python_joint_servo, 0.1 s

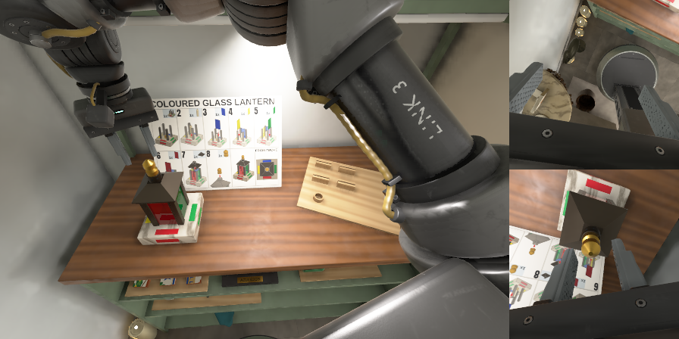R joints 131 -15 -114 67 -72 49 160, 517 72 273, 2 1 -100, -20 98 1, 40. L joints -1 144 59 131 -71 60 167, 297 272 407, 16 7 -98, -13 -99 -9, 110. Torso joints 690. Base. Head -21 44. Camera 126 -29 540, 67 -26 -69, -37 -93 0
right.servo_j([2.284, -0.270, -1.998, 1.163, -1.258, 0.852, 2.794])
right.gripper.move(0.040)
left.servo_j([-0.014, 2.519, 1.025, 2.283, -1.248, 1.047, 2.906])
left.gripper.move(0.110)
torso.move(0.690)
base.move(0.000, 0.000, 0.000)
head.move(-0.374, 0.763)

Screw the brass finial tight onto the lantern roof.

right.servo_j([2.326, -0.241, -1.909, 1.286, -1.243, 0.816, 2.805])
left.servo_j([-0.012, 2.517, 1.024, 2.284, -1.249, 1.048, 2.904])
head.move(-0.372, 0.763)
